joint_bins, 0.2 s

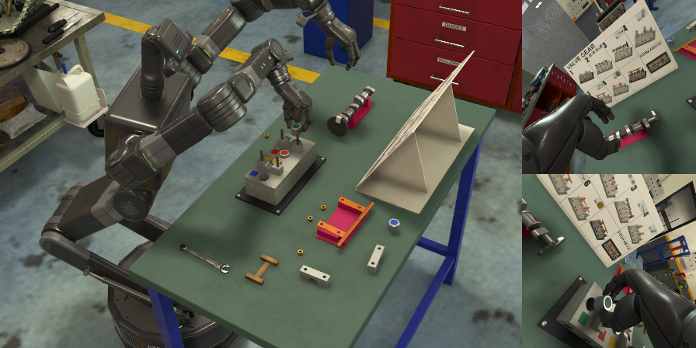R joints 138 -6 -99 84 93 -103 94, 470 63 981, -9 -27 -96, 96 -28 -1, 22, tips 15 28 124, 24 65 125, 6 64 125, -10 42 56, -22 42 51. L joints 141 54 -101 90 98 -77 23, 568 284 1061, 0 0 -100, -97 24 0, 35, tips 14 -22 124, 24 -71 125, 7 -72 125, -10 -40 66, -21 -39 60. Torso joints 151. Camera 797 -1372 2119, -22 71 -67, 97 23 -7

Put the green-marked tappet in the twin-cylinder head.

116 129 134 131 117 122 133 19 128 128 128 128 128 128 128 128 128 128 128 128 128 128 128 128 128 128 128 128 128 128 93 128 128 128 128 128 128 128 128 128 128 128 128 128 128 128 128
